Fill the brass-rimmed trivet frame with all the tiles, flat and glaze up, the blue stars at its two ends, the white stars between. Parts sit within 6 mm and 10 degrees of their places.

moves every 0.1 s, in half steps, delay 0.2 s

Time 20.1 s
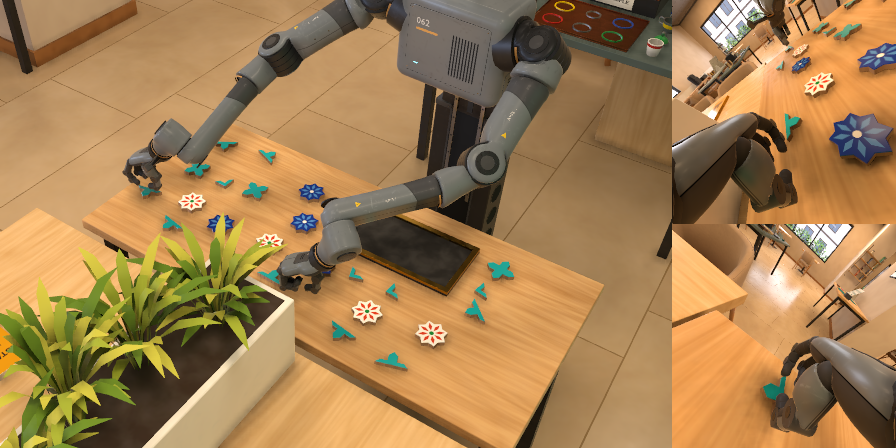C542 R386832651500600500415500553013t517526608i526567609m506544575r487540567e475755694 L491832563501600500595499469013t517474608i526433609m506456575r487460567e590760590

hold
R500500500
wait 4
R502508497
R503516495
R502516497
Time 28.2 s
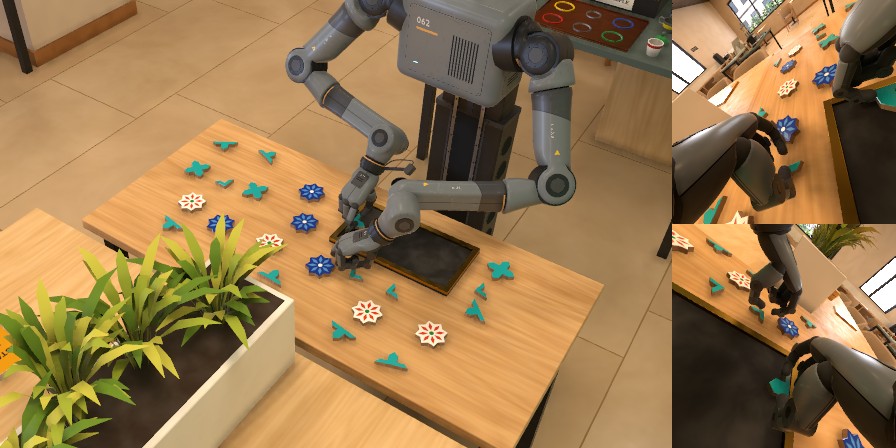C542 R527831622500600500431500428013t517526608i526567609m506544574r487540567e491774713 L523832581500600500600500492006t517469608i525437609m506456575r487460567e633777595

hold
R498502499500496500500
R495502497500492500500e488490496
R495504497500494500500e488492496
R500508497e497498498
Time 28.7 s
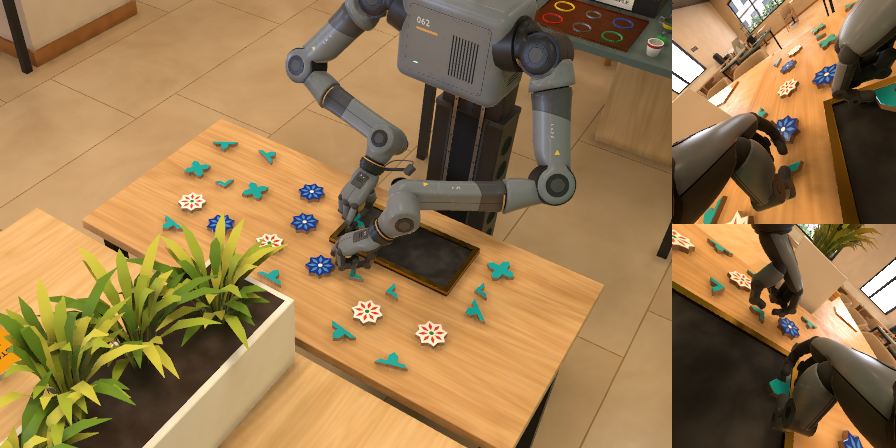C542 R527831621500600500432500426013t517526608i526567609m506544575r487540567e491774713 L523832581500600500600500492006t517469608i525437609m506456575r487460567e633777595

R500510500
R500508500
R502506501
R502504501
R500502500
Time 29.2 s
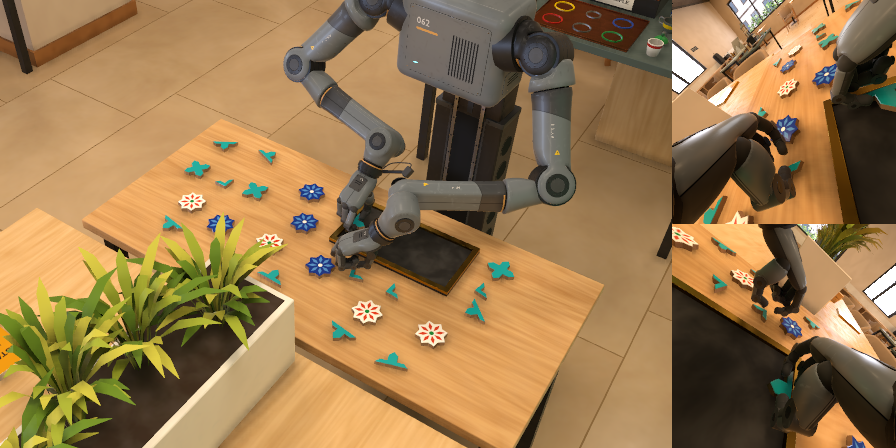C542 R527833621500600500434500425013t517526608i526567609m506544575r487540567e489773712 L523832581500600500600500492006t517469608i525437609m506456575r487460567e633777595

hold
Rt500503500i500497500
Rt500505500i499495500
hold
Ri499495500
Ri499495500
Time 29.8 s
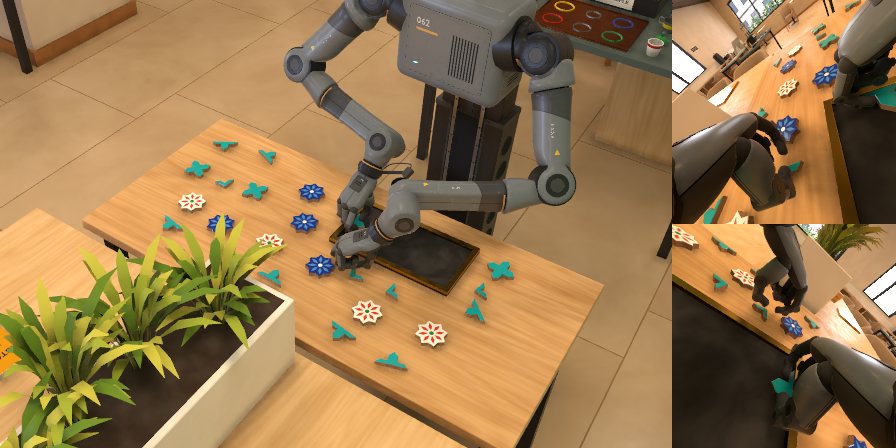C542 R527834621500600500434500425008t517529608i525564609m506544575r487540567e490773712 L523832581500600500600500492006t517469608i525437609m506456575r487460567e633777595

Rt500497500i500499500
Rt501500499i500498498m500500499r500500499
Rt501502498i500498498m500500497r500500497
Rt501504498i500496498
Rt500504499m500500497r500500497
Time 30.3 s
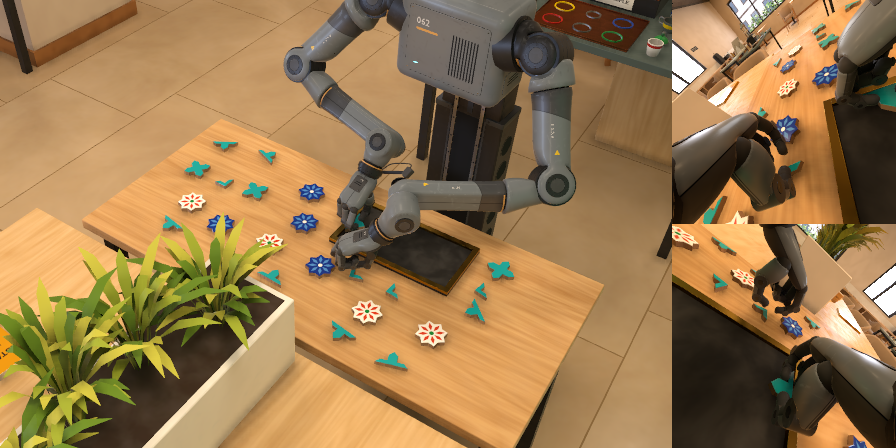C542 R527834621500600500434500425007t517529607i525560608m506544574r487540566e490773712 L523832581500600500600500492006t517469608i525437609m506456575r487460567e633777595

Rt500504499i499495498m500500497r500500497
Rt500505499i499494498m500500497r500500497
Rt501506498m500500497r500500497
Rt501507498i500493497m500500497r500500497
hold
